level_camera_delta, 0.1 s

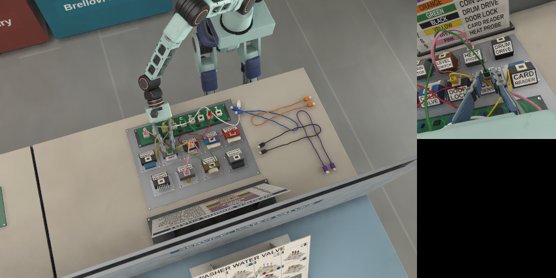R -119 1481 551, 25 62 -75, -95 -1 -33, 24. Base. Camera 1550, 3 93 37, 100 -3 0

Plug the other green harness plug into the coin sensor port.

R495487516
